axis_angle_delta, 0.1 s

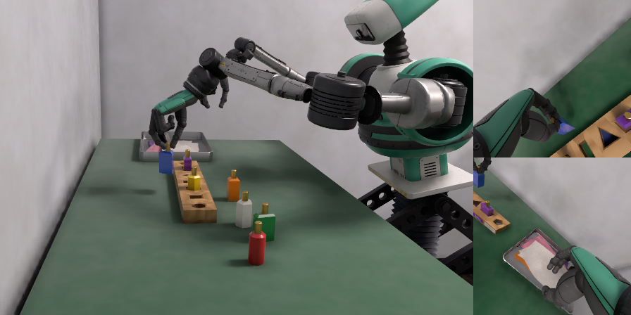R 543 -359 169, -1 0 -100, 98 20 -1, 32, tips 15 23 124, 23 70 125, 7 70 125, -10 40 66, -21 39 60. L 672 82 129, 1 2 -100, -100 -1 -1, 3, tips 15 -37 124, 23 -53 125, 6 -57 126, -10 -43 56, -22 -41 51. Base. Camera 618 1174 370, -10 -97 -24, -99 9 5

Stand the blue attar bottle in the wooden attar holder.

right position: 0.0 0.0 0.1; gripper: 3.2; thumb: 0.0 0.0 0.0; index: 0.0 0.0 0.0; middle: 0.0 0.0 0.0; ring: 0.0 0.0 0.0; little: 0.1 0.0 -0.1
left position: -1.4 -3.2 0.0; rotation: 0.00 0.01 1.00 3.3; gripper: 0.0; thumb: -0.1 -0.8 -0.3; index: 0.0 0.3 -0.2; middle: 0.0 0.6 -0.3; ring: 0.0 0.0 0.0; little: 0.1 0.0 0.1
base: 0.0 0.0 0.0
